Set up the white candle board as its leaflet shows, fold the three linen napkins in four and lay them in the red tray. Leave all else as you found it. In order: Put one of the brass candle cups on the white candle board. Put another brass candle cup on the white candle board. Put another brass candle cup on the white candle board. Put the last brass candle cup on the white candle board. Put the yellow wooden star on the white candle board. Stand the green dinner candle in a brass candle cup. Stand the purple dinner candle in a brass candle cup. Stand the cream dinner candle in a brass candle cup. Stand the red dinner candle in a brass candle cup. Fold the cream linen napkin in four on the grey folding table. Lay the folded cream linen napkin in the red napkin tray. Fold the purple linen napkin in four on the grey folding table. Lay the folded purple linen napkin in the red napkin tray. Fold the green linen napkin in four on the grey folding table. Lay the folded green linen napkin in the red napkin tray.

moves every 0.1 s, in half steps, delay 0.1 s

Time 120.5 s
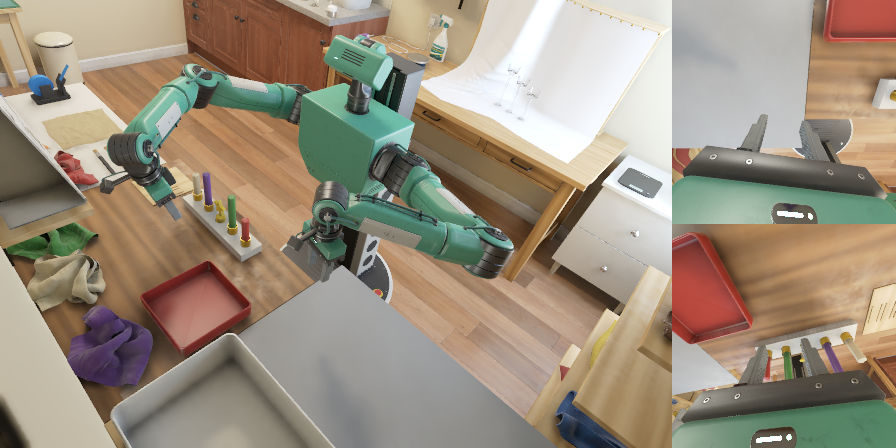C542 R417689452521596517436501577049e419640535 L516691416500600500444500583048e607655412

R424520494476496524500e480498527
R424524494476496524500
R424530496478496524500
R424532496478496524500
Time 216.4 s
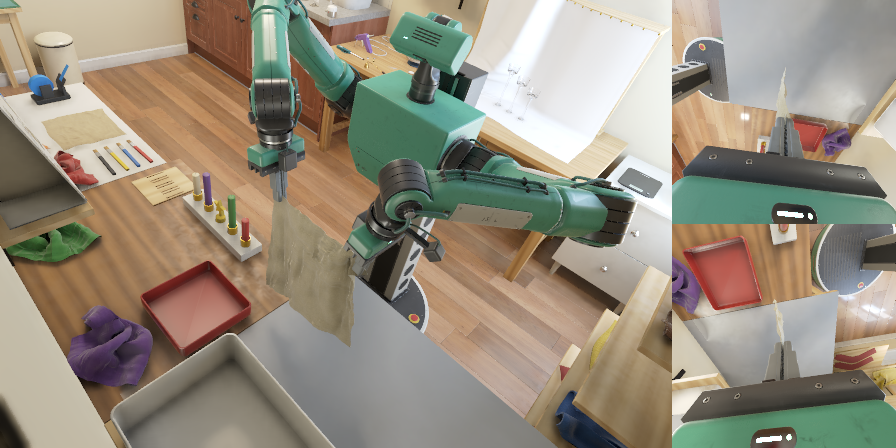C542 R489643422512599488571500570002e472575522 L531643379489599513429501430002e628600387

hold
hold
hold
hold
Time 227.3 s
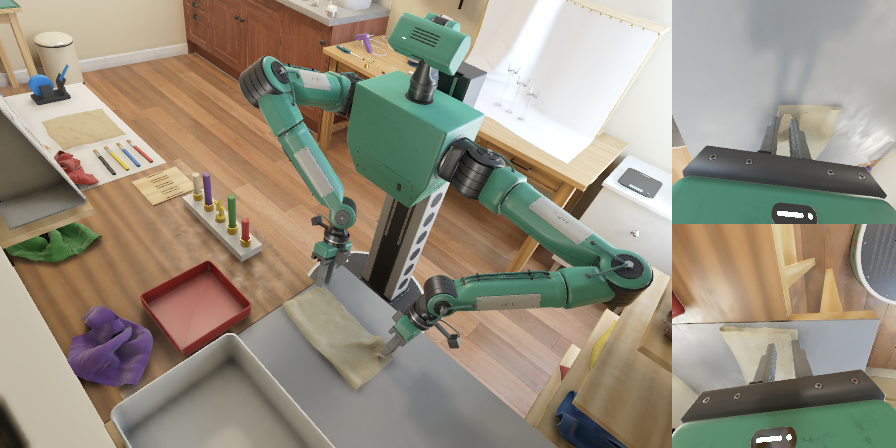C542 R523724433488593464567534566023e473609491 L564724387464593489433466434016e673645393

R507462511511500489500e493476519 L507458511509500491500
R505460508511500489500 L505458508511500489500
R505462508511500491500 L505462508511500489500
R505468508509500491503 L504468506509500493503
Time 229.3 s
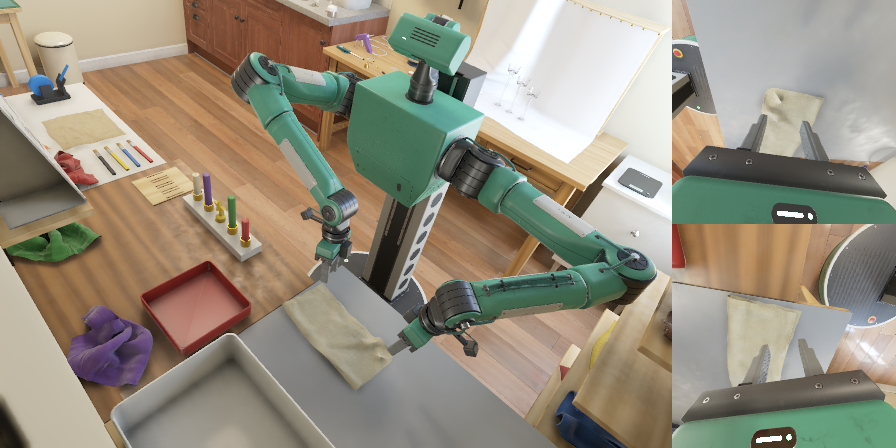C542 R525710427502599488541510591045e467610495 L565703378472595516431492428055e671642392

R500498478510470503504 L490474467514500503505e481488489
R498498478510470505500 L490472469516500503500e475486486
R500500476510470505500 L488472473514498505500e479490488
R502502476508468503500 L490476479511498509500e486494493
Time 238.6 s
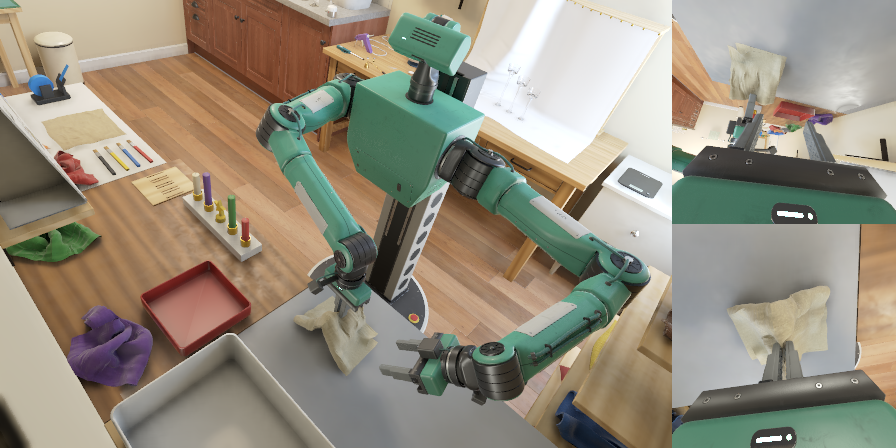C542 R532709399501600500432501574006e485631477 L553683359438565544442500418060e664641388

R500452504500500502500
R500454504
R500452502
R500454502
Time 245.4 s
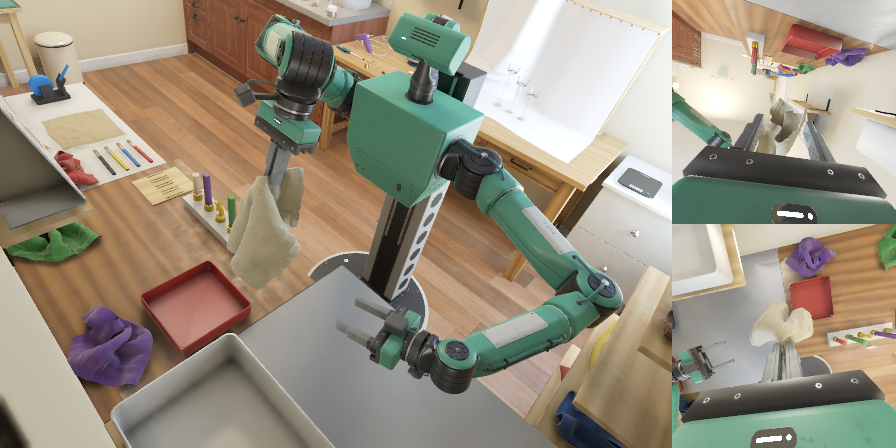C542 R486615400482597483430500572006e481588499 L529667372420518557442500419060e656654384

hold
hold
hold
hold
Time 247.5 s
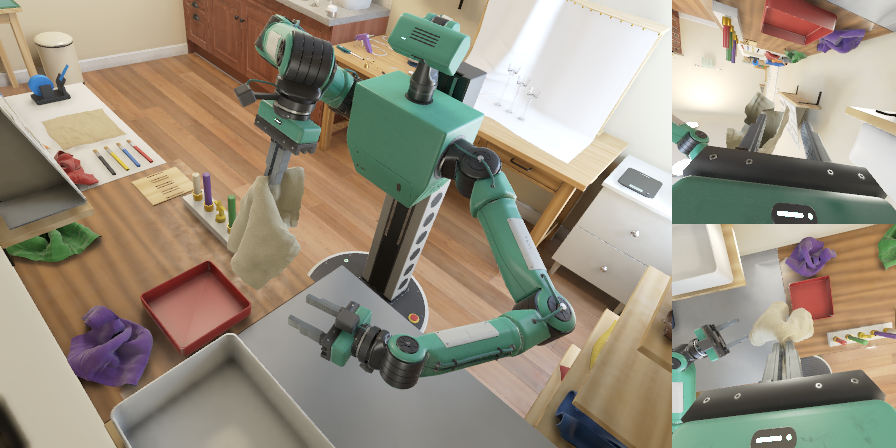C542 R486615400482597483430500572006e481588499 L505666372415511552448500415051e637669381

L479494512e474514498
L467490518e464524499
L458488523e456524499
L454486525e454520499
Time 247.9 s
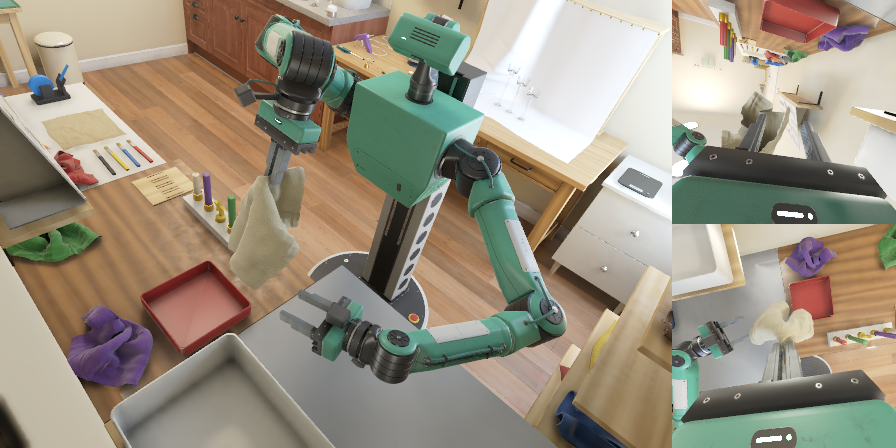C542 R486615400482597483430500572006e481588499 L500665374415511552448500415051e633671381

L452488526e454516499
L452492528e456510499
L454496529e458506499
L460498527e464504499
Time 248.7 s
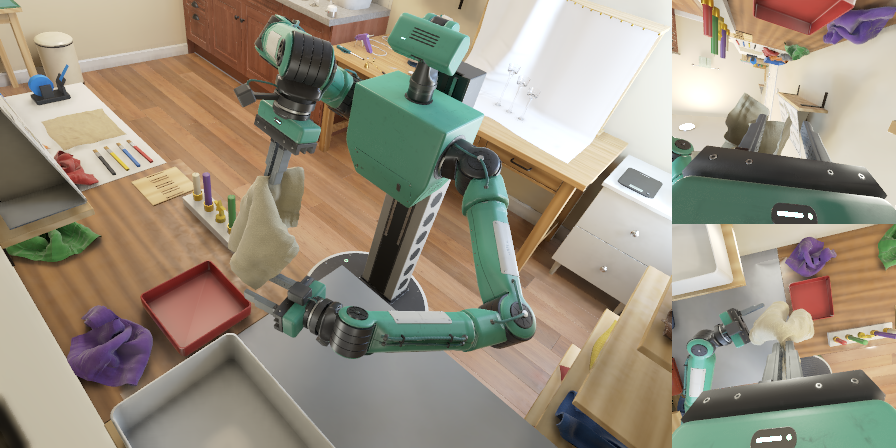C542 R486615400482597483430500572006e481588499 L482664384415511552448500415051e618675380

L498496504
hold
hold
hold
L498500506
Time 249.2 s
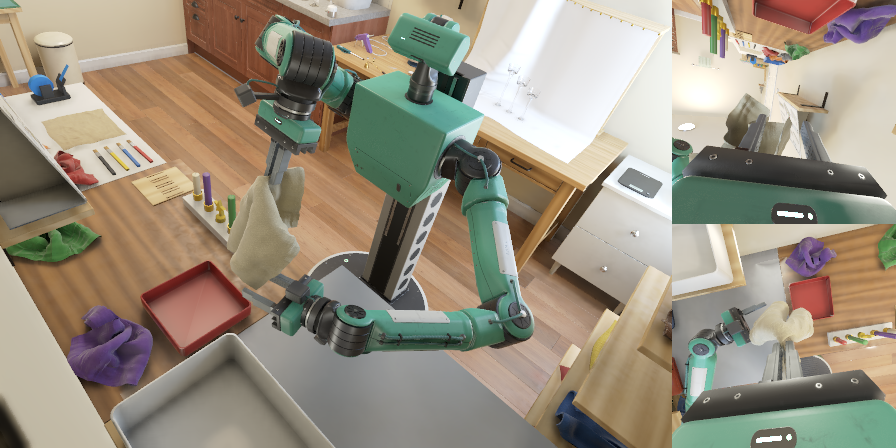C542 R486615400482597483430500572006e481588499 L482664384415511552448500415051e617675380

L495502508
L491502509
L489504509
L489504509
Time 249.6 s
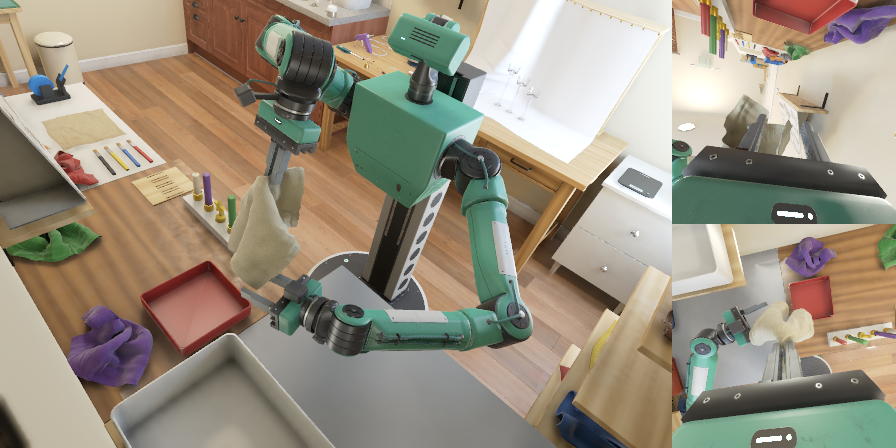C542 R486615400482597483430500572006e481588499 L481665385415511552448500415051e616675380

L491504509
L493502508
L496500506
hold
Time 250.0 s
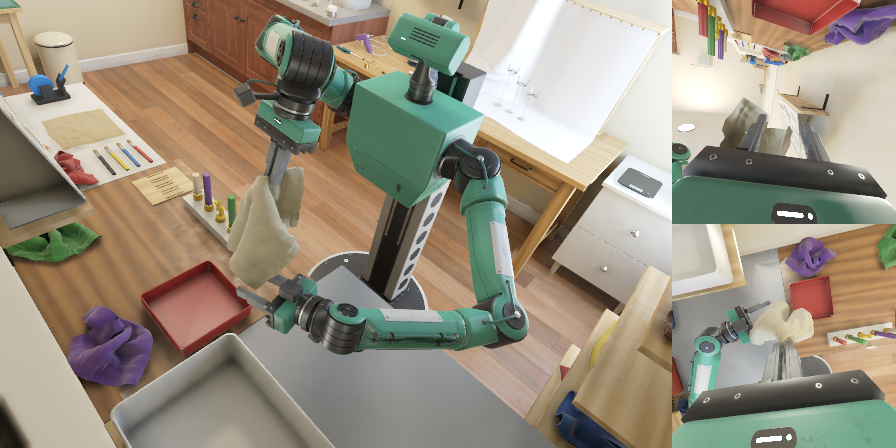C542 R486615400482597483430500572006e481588499 L479666386415511552448500415051e615676380

hold
hold
L500498504500500500460
L500498504500500500460
L500498504500500500460
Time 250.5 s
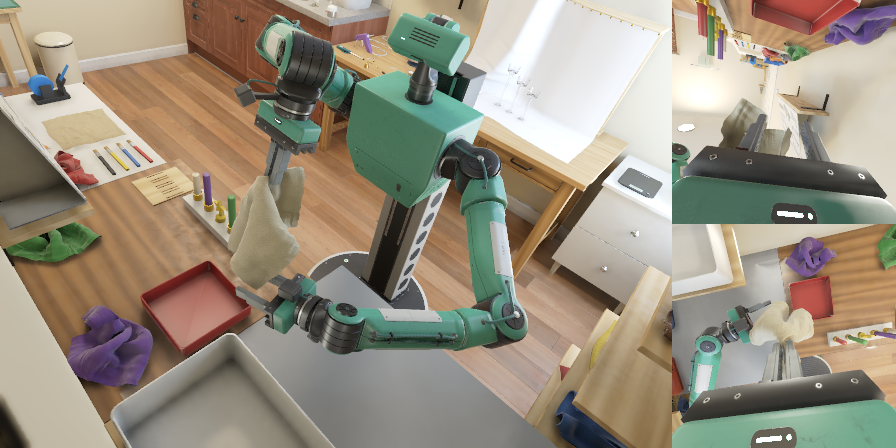C542 R486615400482597483430500572006e481588499 L478666386415511552448500415050e614676380

L502496502500500500471
hold
L500498504
L500498504
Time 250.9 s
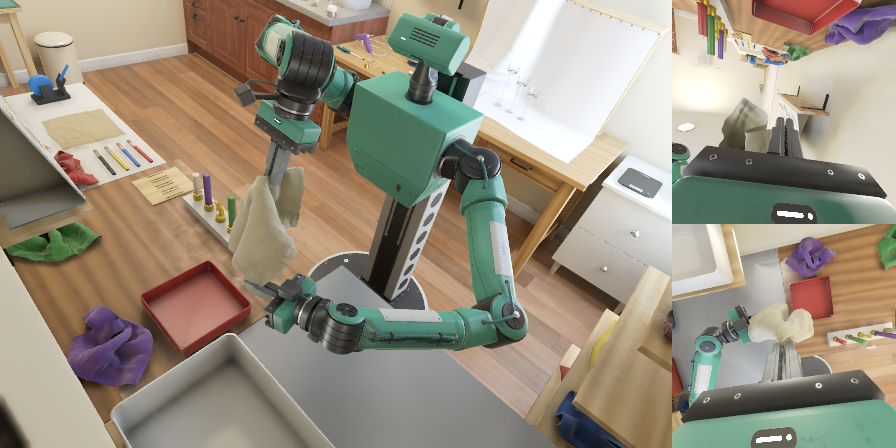C542 R486615400482597483430500572006e481588499 L478666386415511552448500415002e614676380

hold
hold
R497498508 L510486503496502496500
R493498510 L522472502493504489500
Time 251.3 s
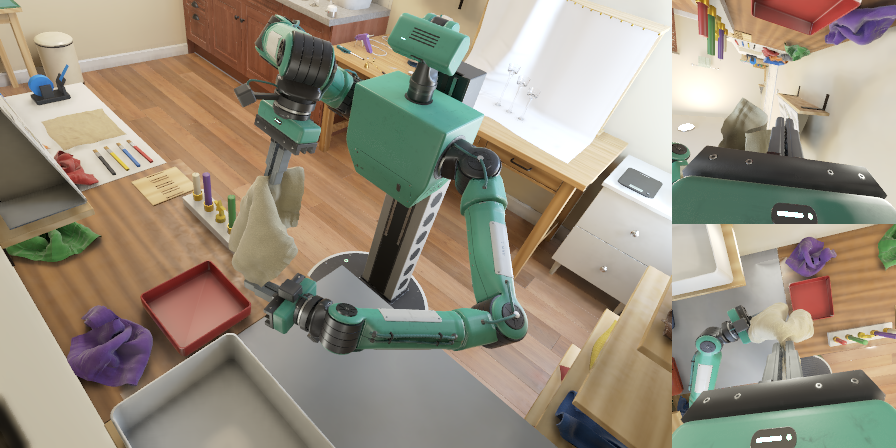C542 R486615400482597483430500572006e481588499 L478666386415511552448500415002e614676381

R489500513 L536456501489506483500
R487500517 L544446501487508481500
R485500519 L548438502486508479500
R485502519 L550434504484508477500
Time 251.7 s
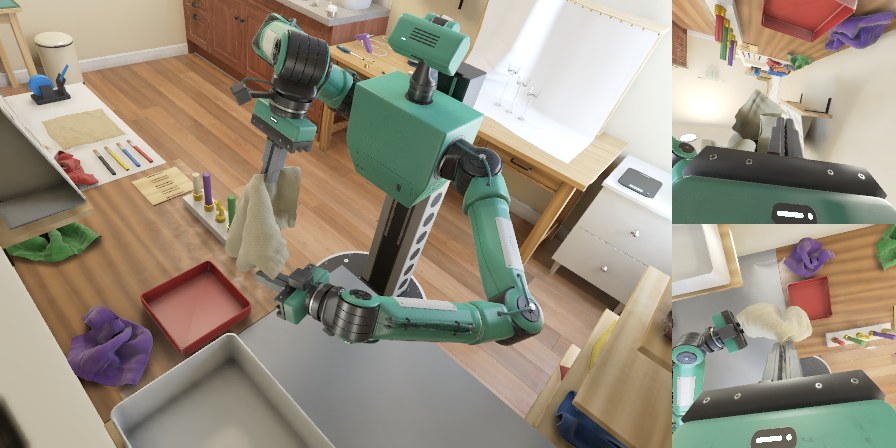C542 R484616402482597483430500572006e479588501 L486658385419524554444500417002e618666378

R483502519 L544436505482510475500e503428492
R483502519 L535438509482512475500e484426493
R483500519e483504511 L525444512480514476500
R485500519e483500511 L519448513478514478500
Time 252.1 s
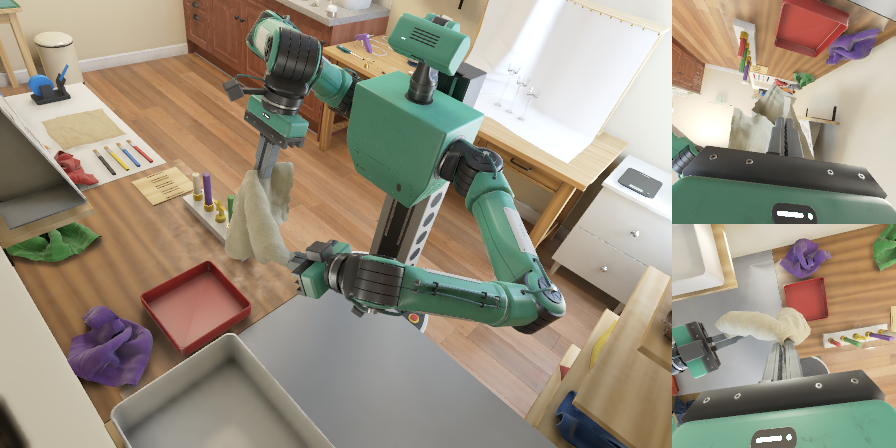C542 R480617406482597482430500572006e475588504 L495645386430545555439500421002e620650376

R485500517 L517448515478514478500
R485504517 L515450517480512476500
R485500517 L513446515480512476500
R485500519 L513448515480514478500
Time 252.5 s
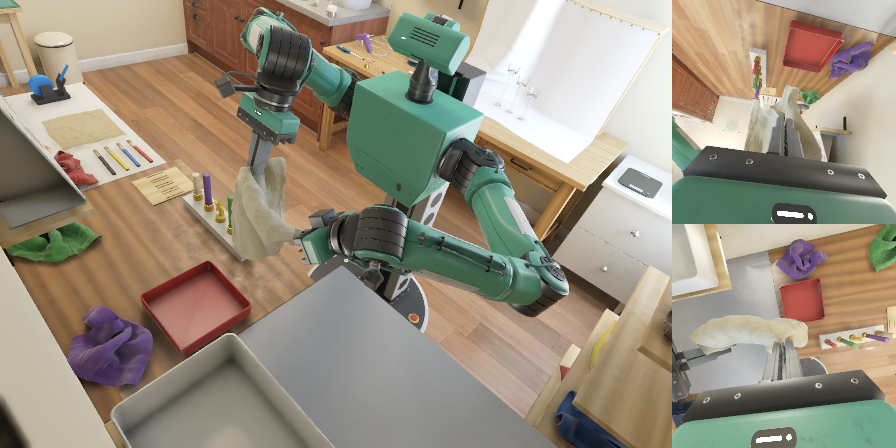C542 R477617409482597483430500572006e471588508 L499634388444565552431499428002e613636376

R487500517 L511454515481512481500
R489500515 L509460515483510483500
R493500512 L509470511489508489500
R495500508 L506482506492504493500
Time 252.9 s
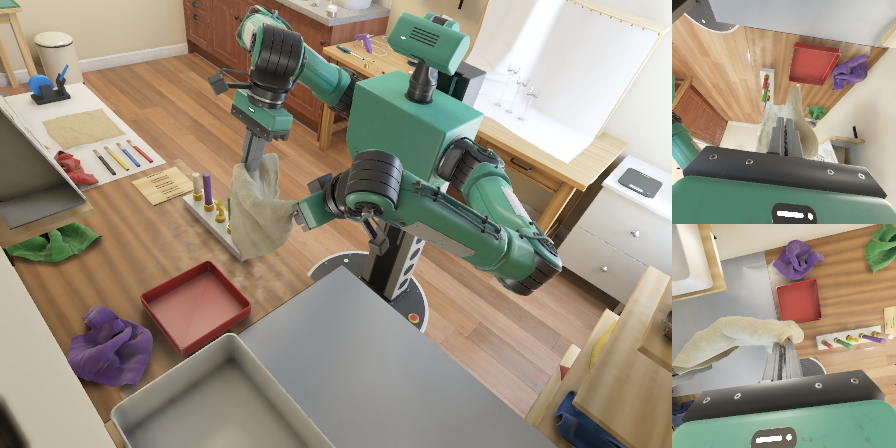C542 R474618412482597483430500572006e468588511 L502624390460579546425500434002e605625379

L504490504496502496500
R500498504
L500498504
hold
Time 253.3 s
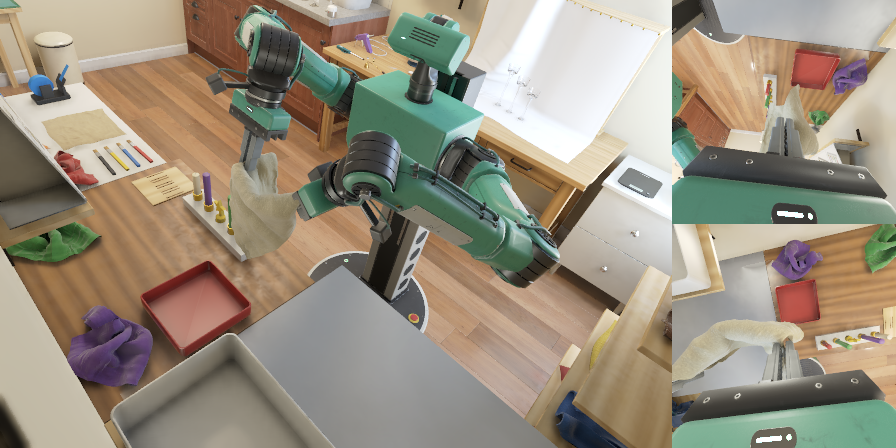C542 R473618412482597483430500572006e467588511 L503622391464582544423500436002e603622380

R500498504498498500540
R500498504498498500540
R500498504500500500540
hold
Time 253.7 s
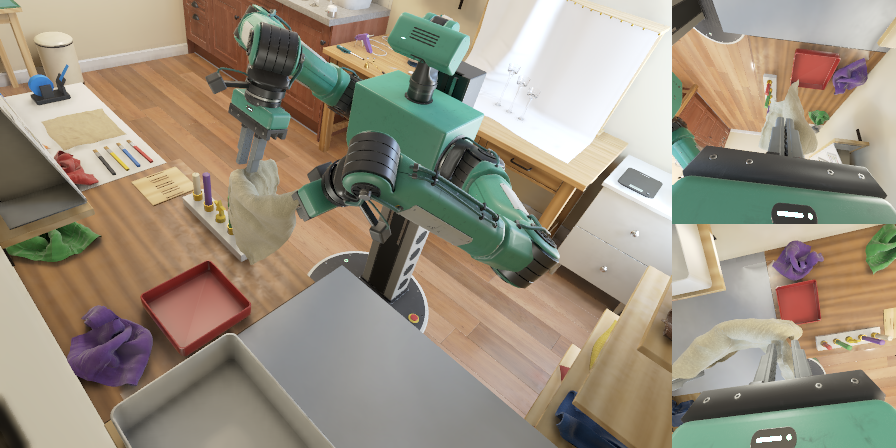C542 R473618412482597482430500571033e467588512 L502622391464582544423500436002e603622380

hold
hold
hold
R495496512500506498500 L500496506496506500500
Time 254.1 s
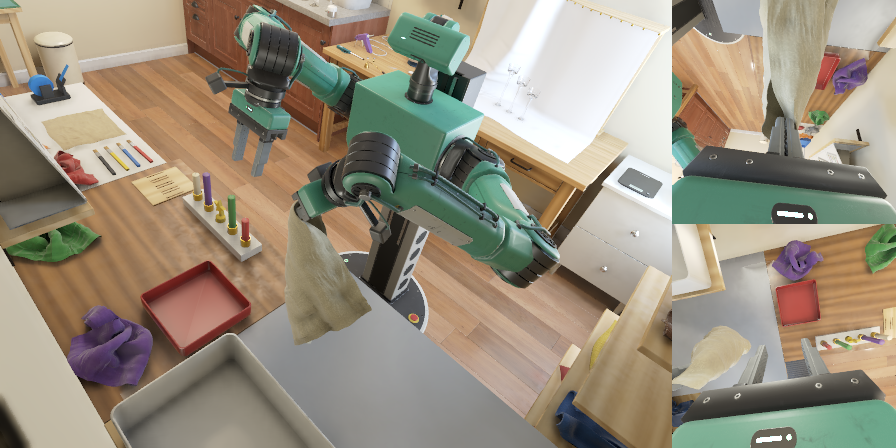C542 R473618412482597482430500571050e467588511 L502622391464582544423500436002e603622380

R486496521502514498503 L499496508494514500500
R475494534502520496500 L499494510492520499500
R471492542502526494500 L501494510490524499500
R469494546504528494500 L501492510488528497500
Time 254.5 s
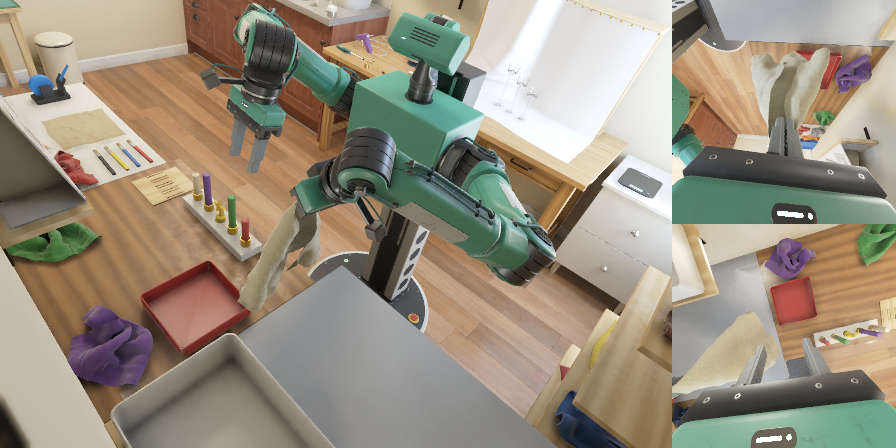C542 R469617417482597486439500579053e465588515 L502621392469584544416497445002e599621381

R469498546504530494500 L503492510488530497500
R473502540505530490500 L501494510488530499500
R477508534505528486500 L501494510488530499500
R486510527503526484500 L501492510486530499500e475474514
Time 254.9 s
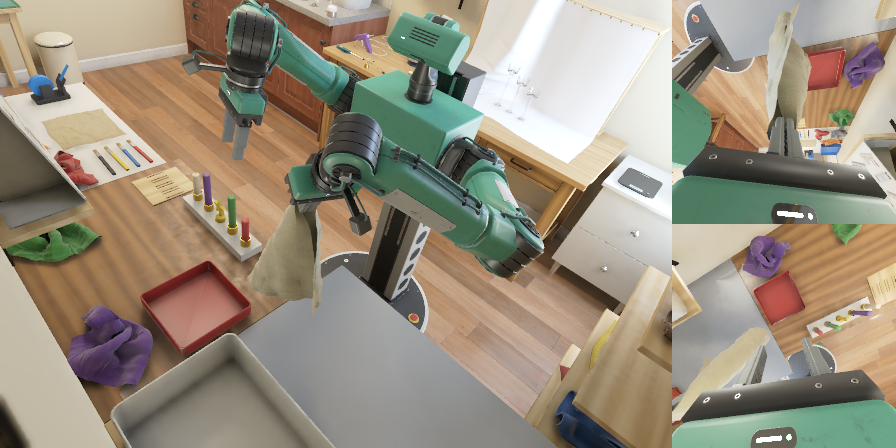C542 R463617425485599492456501590053e462588519 L503620393478588542407495463002e594619382

R490510523501524482500 L501492510486528499500e483466515
R494508522501522480500 L503490510488528497500e483460519
R497510520502522478500e485516507 L501490510488530497500e483462519
R495514518502524478500 L501492508486530499500e483466519
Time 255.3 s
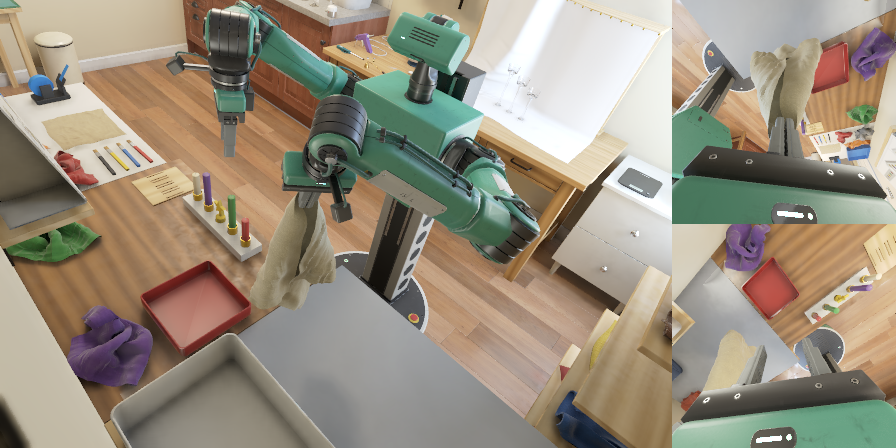C542 R461620429498600496474504596053e458591522 L503619394489592538401494485002e591612385

R495514518502524478500 L501492508486530499500e485468519
R495514518502524478500 L502492506488530499500e485468519
R497514518502522478500 L502494506488530499500e487468519
R497516516502522478500 L504494506488530499500e488468521
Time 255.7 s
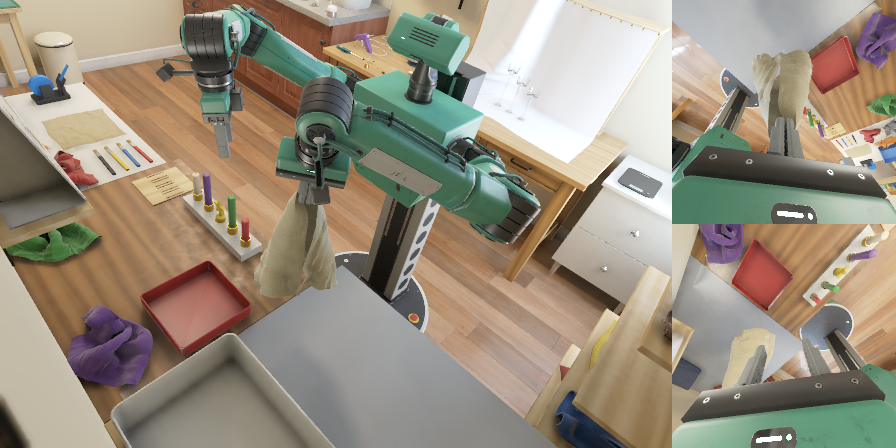C542 R459623433514599496493505600053e453594525 L503618395497595530401494509002e589604389

R497518514501524480500 L502494504488528499500e486470521
R499518512501524480500 L502492504486528499500e486470521
R499518510502522478500 L502494504486530499500e488470521
R499518510502522478500 L502494504490530499500e491474519
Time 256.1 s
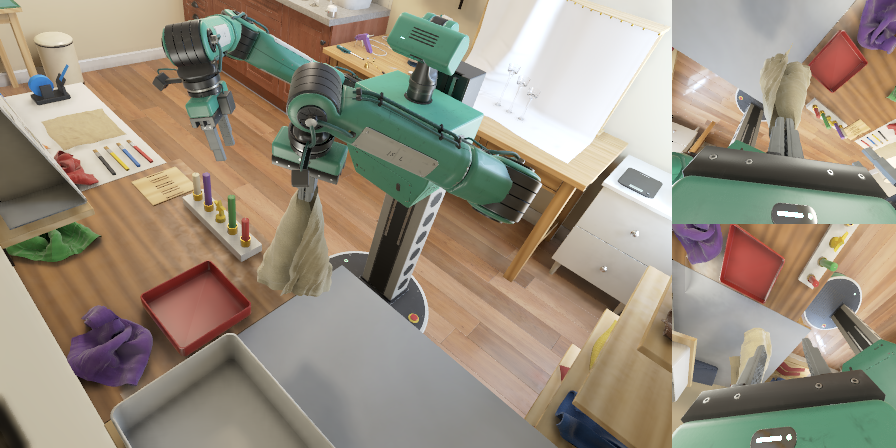C542 R458627435529596493511504599053e448599530 L503617396504598521405497531002e588597394

R501518508500522478500 L502494504492530501500e493476518
R502518506496520478500 L502494504494532504500e497478516
R504518502490516475500 L502496504496532504500e497482514
R504518500488514475500 L500496504498532506500
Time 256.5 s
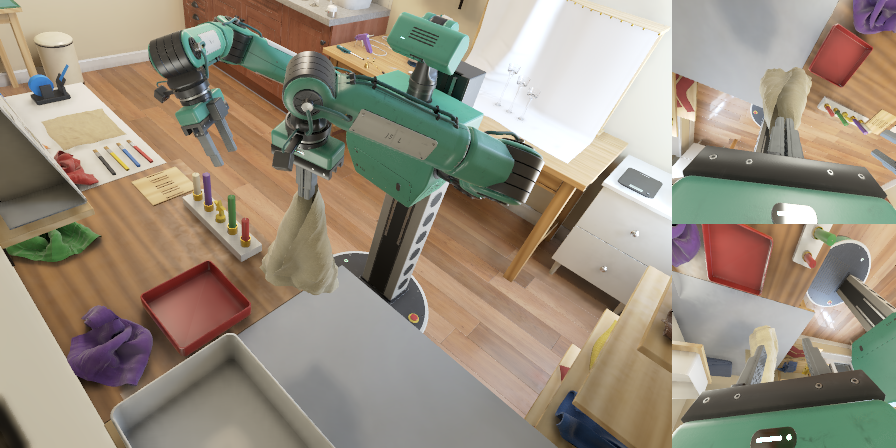C542 R458632437543589487528501596053e443605535 L503616396507599513415499553002e588591397

R502518500488514475500 L500496502498532506500
R504518498486512475500 L502498500496530504500
R504520496486512475500 L502498502496530504500e496500504
R504520496486514475500 L502496502496532506500e499490508
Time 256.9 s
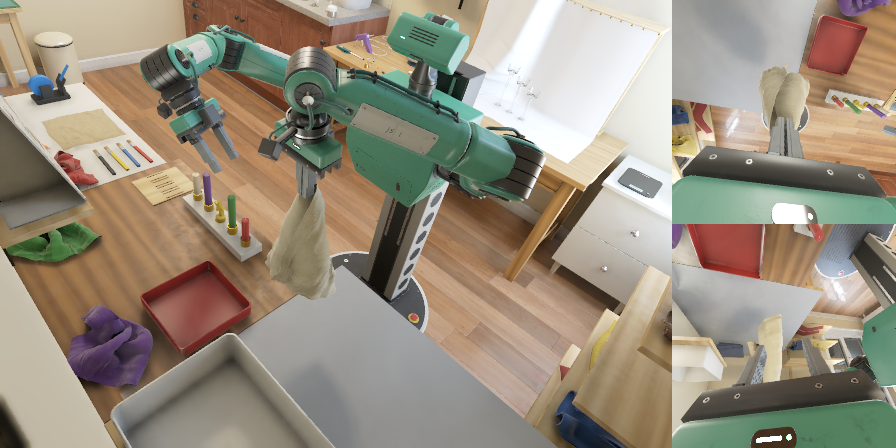C542 R458636436557577473538504592053e437614542 L503616396506599510430498572002e588590398

R506518494486514473500 L502496502496532506500e501486508
R504520494486512473500 L502498500498532504500
R505522492486512475500 L502498500498532504500
R505520492488514475500 L500500498498530504500
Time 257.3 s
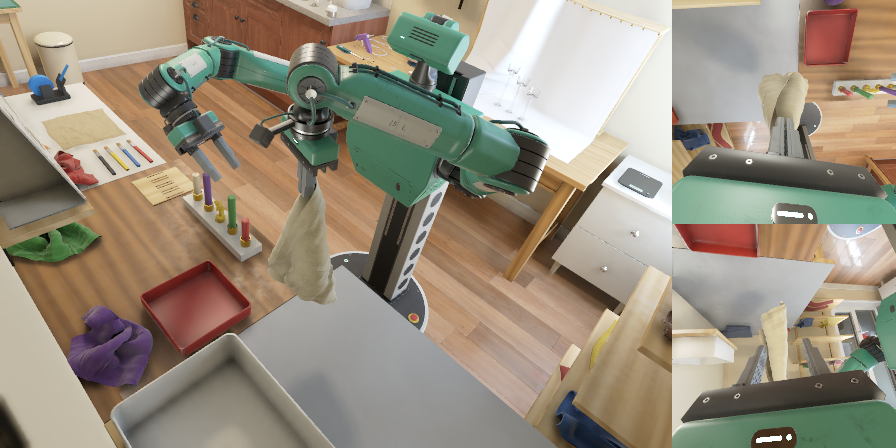C542 R459641435568561459548505587053e433624549 L503615397505600506450497587002e589588399

R504518494488514475500 L502498500496530506500e500504498
R502518494486514475500 L504498500496532506500
R504520494486512475500 L504498502496532506500
R504516494488512477500 L502500502498528504500
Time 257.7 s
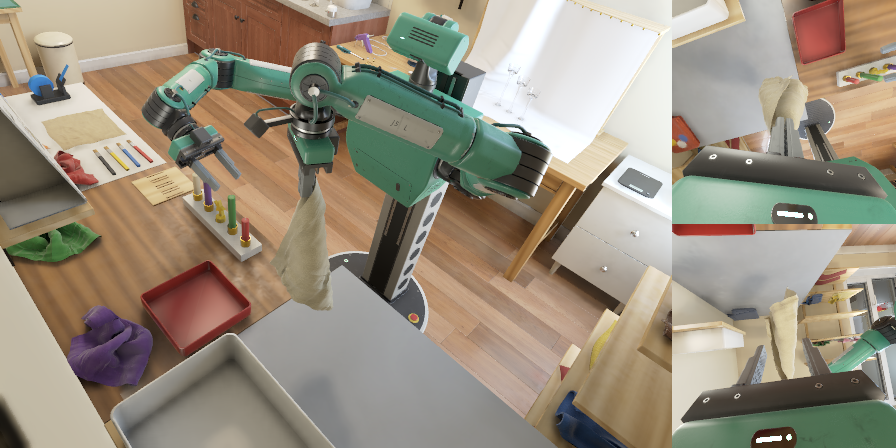C542 R459646433573543446558503581053e430635555 L502615396502600502472498596002e591589398

R502514494489510481500 L500500500498522502500
R502510496493506487500 L502498500498516502500
R502504498495504492500 L502498500500510502500
R504500500 L504498500500506502500
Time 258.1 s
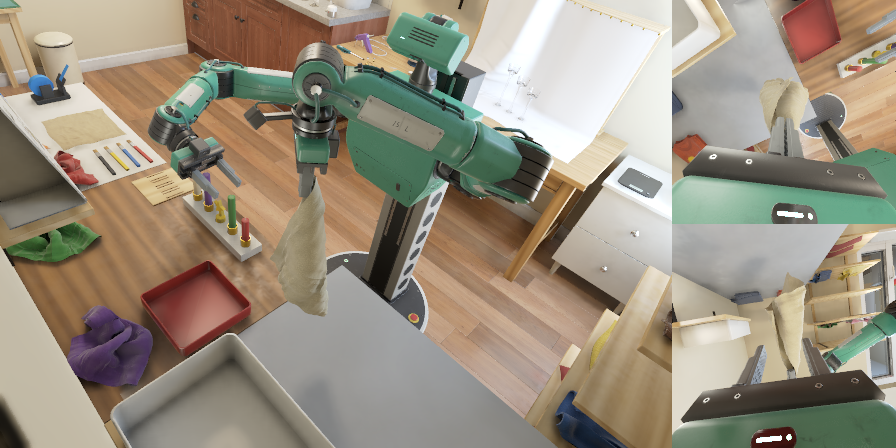C542 R459650431574528438564500577053e429644558 L502616396500600500490500599002e591590397

hold
hold
hold
L502498502
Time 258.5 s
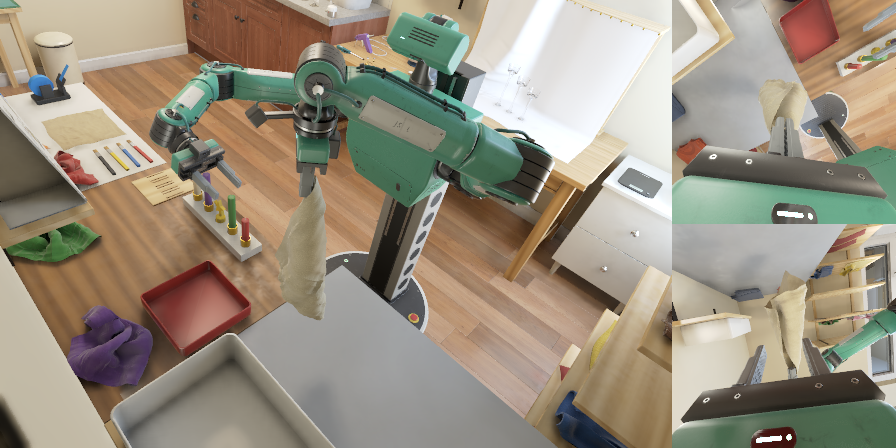C542 R459650431573526437565500576053e429645559 L502616396499600500492500600002e591590396

hold
hold
hold
hold
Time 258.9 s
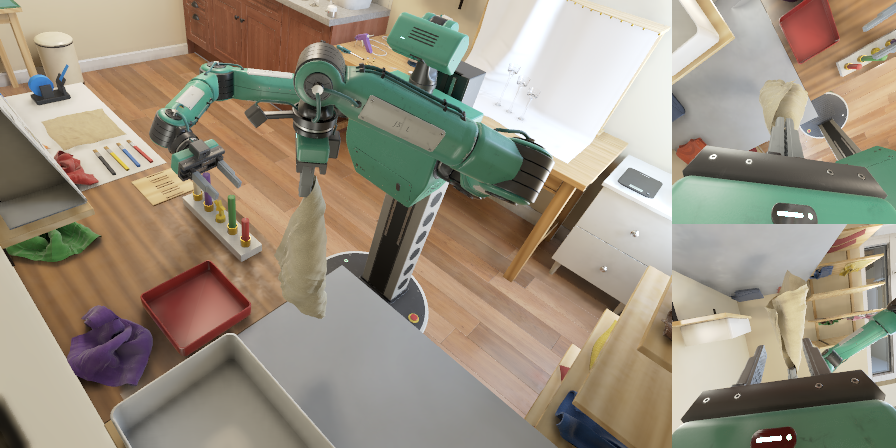C542 R459650431573526437565500576053e429645559 L502616396499600500492500600002e591590397

hold
R504498498 L504498498
Re501496490 L506498498
hold
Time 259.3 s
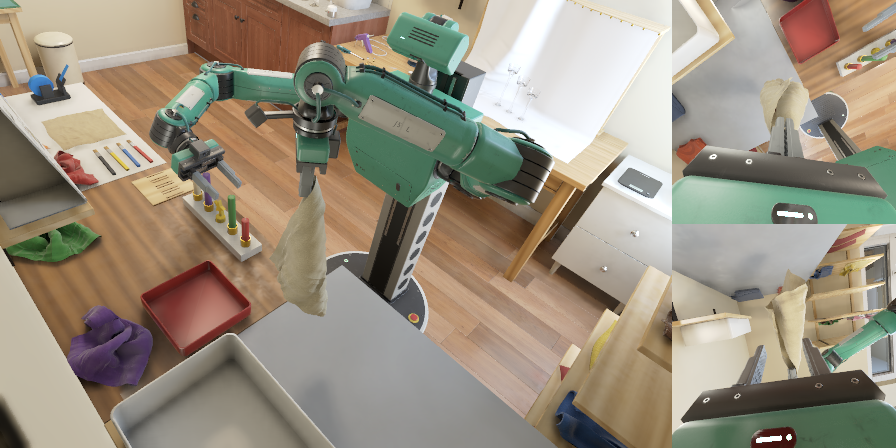C542 R459650431574526437565500576053e429645558 L502615396499600500492500600002e591590396

hold
R504498502 L502500502
hold
hold
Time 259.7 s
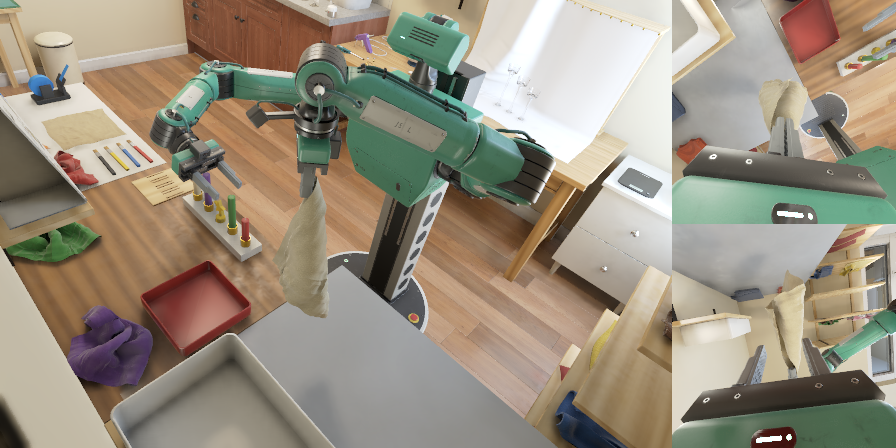C542 R460650431573526437565500576053e429644558 L503616396499600500492500600002e592590396

hold
hold
hold
hold
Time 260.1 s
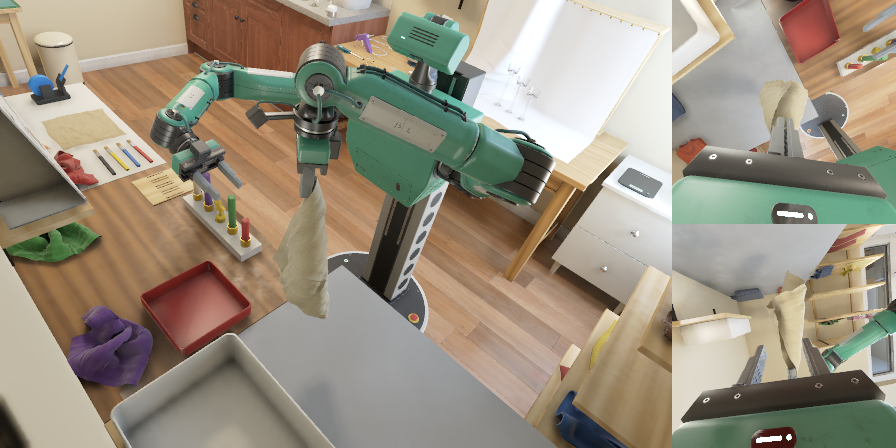C542 R460650431573526437565500576053e429644558 L502616396499600500492500600002e592590396

R502498500
hold
hold
hold
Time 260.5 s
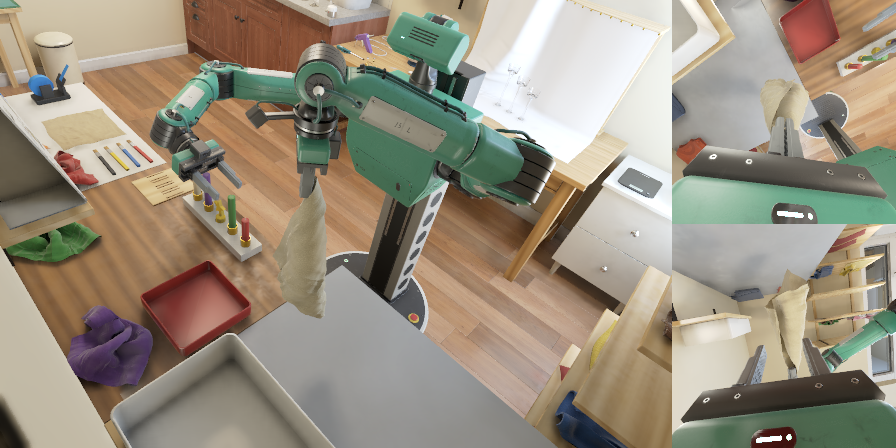C542 R460650431573526437565500576053e429644558 L502616396499600500492500600002e592590396

hold
hold
hold
hold
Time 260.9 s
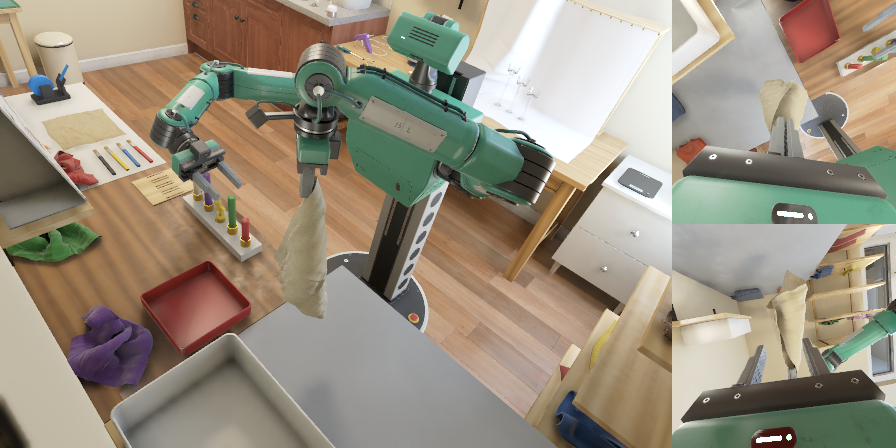C542 R460650431573526437565500576053e429644558 L502616396499600500492500600002e592590396

hold
hold
hold
hold
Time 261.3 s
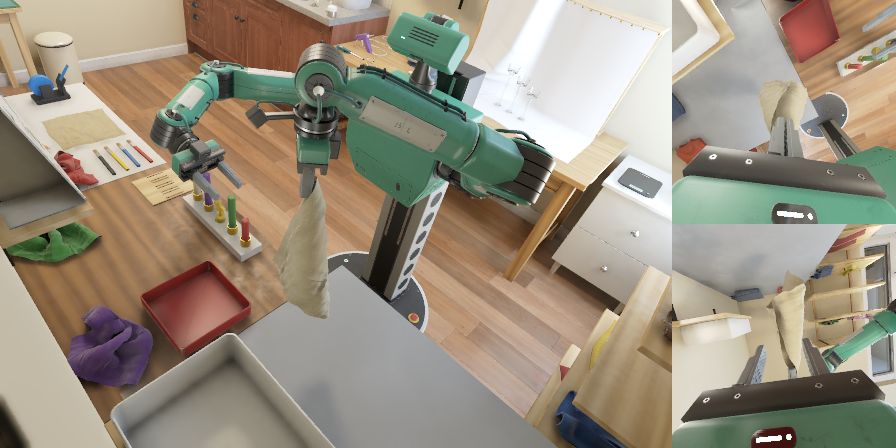C542 R460650431573526437565500576053e429644558 L502616396499600500492500600002e592590396

hold
hold
hold
hold
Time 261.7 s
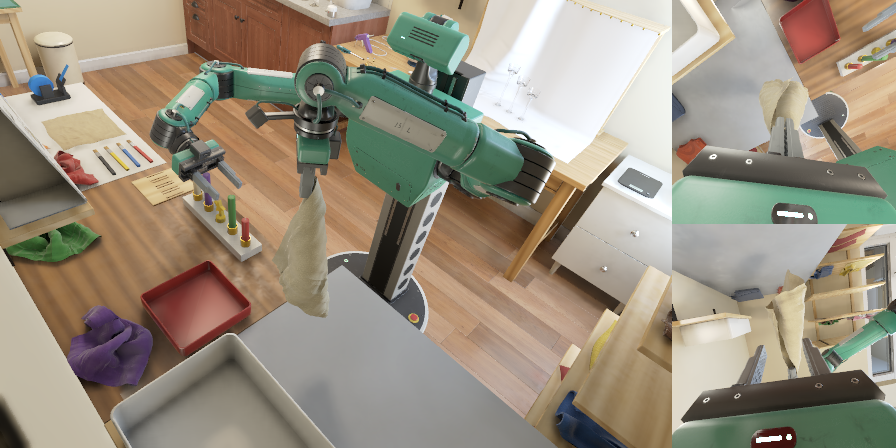C542 R460650431573526437565500576053e429644558 L502616396499600500492500600002e592590396

hold
hold
hold
hold
